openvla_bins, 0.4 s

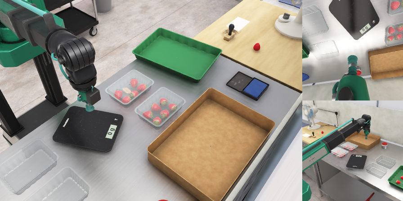R -174 23 797, 0 68 73, 66 -55 52, 40. Camera 1730, 0 -68 -73

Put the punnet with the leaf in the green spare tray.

149 92 192 128 128 128 255
